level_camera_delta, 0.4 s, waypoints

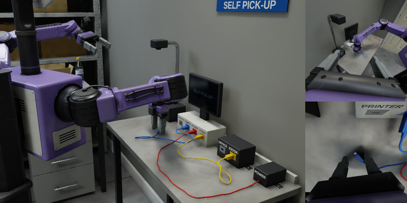R 28 544 1294, 1 100 1, 60 0 -80, 50. L -252 187 1472, 80 39 -45, -53 10 -84, 94. Camera 563, 0 30 95, 100 0 0

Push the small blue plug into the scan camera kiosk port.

R498492498539500450500 L500500500500500500500
